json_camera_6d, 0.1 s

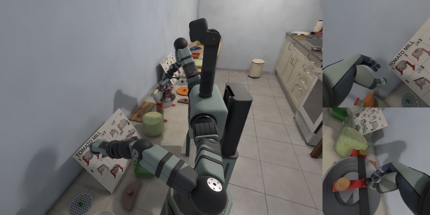R 24 -139 1332, 5 82 58, -91 28 -32, 7, tips 13 30 104, 19 50 105, 5 51 104, -8 34 55. L -264 193 671, -43 63 65, 83 55 1, 30, tips 13 -18 105, 20 -61 105, 5 -61 105, -8 -34 55. Base. Camera 1629, -5 -82 -57
{"right": {"position": [0.024, -0.139, 1.332], "rotation": [0.418, 0.507, -0.754, -0.907, 0.276, -0.317], "gripper": 0.007, "thumb": [0.013, 0.030, 0.104], "index": [0.019, 0.050, 0.105], "middle": [0.005, 0.051, 0.104], "ring": [-0.008, 0.034, 0.055]}, "left": {"position": [-0.264, 0.193, 0.671], "rotation": [0.352, -0.548, 0.759, 0.833, 0.553, 0.014], "gripper": 0.030, "thumb": [0.013, -0.018, 0.105], "index": [0.020, -0.061, 0.105], "middle": [0.005, -0.061, 0.105], "ring": [-0.008, -0.034, 0.055]}, "base": [0.000, 0.000, 0.000]}

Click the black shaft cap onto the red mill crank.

{"right": {"position": [0.024, -0.139, 1.331], "rotation": [0.418, 0.507, -0.754, -0.907, 0.275, -0.318], "gripper": 0.005, "thumb": [0.012, 0.031, 0.105], "index": [0.020, 0.048, 0.105], "middle": [0.005, 0.048, 0.105], "ring": [-0.008, 0.034, 0.056]}, "left": {"position": [-0.264, 0.193, 0.671], "rotation": [0.352, -0.548, 0.759, 0.833, 0.553, 0.013], "gripper": 0.031, "thumb": [0.013, -0.018, 0.105], "index": [0.020, -0.061, 0.105], "middle": [0.005, -0.060, 0.105], "ring": [-0.008, -0.034, 0.055]}, "base": [0.000, 0.000, 0.000]}
